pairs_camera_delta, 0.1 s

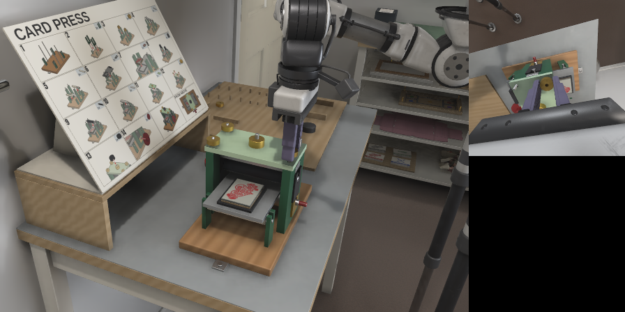R 99 -12 767, -3 88 48, -38 43 -82, 24. Base. Camera 550, 4 -87 -48

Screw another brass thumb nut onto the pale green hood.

position x=+0 y=+5 z=+3 grip=-13 | base forward=+0 left=+0 turn_left=+0.0
